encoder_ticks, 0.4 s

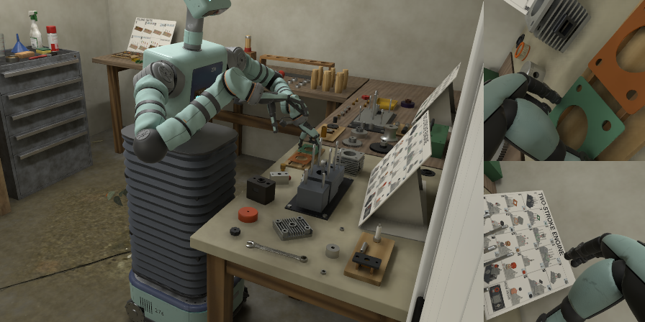R joints 47 59 -19 133 66 -78 41, 504 -155 287, 57 5 -82, 60 66 45, 81, tips 13 -10 103, 18 89 104, 3 90 105. L joints 16 67 -32 131 48 -89 87, 405 305 20, -1 12 -99, -100 -6 0, 50, tips 11 3 104, 12 -80 105, 6 -38 52. Torso joints 235. Base. Camera 979 -1270 694, -45 79 -41, 86 50 3
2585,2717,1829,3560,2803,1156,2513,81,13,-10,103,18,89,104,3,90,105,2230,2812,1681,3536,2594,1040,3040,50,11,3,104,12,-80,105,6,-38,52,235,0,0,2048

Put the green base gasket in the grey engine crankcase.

2469,2734,1908,3588,3064,896,2746,81,13,-10,103,18,89,104,3,90,105,2231,2811,1681,3536,2594,1038,3039,34,14,-35,101,15,-43,101,6,-37,53,235,0,0,2048
